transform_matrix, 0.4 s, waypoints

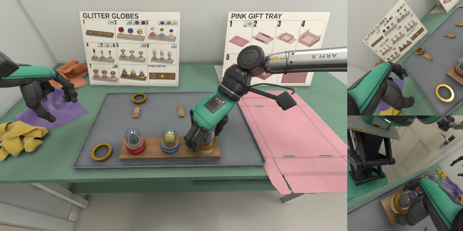R 410 -91 68, 0 -1 -100, -52 86 0, 68, tips 15 5 125, 24 89 126, 6 89 125, -10 41 59, -22 41 54. L 442 280 164, 0 0 -100, -99 16 0, 55, tips 15 -11 124, 24 -82 126, 6 -81 125, -10 -40 66, -21 -39 60. Base. Head 0 35. Camera 180 0 417, 68 0 -74, 0 -100 0
right matrix: -0.855 -0.518 -0.002 0.410 -0.518 0.855 -0.007 -0.091 0.005 -0.005 -1.000 0.068; gripper: 0.068; thumb: 0.015 0.005 0.125; index: 0.024 0.089 0.126; middle: 0.006 0.089 0.125; ring: -0.010 0.041 0.059; little: -0.022 0.041 0.054
left matrix: -0.161 -0.987 0.001 0.442 -0.987 0.161 0.004 0.280 -0.004 0.000 -1.000 0.164; gripper: 0.055; thumb: 0.015 -0.011 0.124; index: 0.024 -0.082 0.126; middle: 0.006 -0.081 0.125; ring: -0.010 -0.040 0.066; little: -0.021 -0.039 0.060
base: 0.000 0.000 0.000
head: -0.002 0.612

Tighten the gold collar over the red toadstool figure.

right matrix: -0.629 -0.778 0.001 0.410 -0.778 0.629 -0.007 -0.092 0.005 -0.005 -1.000 0.068; gripper: 0.070; thumb: 0.015 0.004 0.125; middle: 0.006 0.088 0.125; ring: -0.010 0.040 0.065; little: -0.021 0.039 0.059
left matrix: -0.163 -0.987 0.001 0.442 -0.987 0.163 0.000 0.280 0.000 -0.001 -1.000 0.165; index: 0.024 -0.081 0.126
base: 0.000 0.001 0.001
head: -0.004 0.614
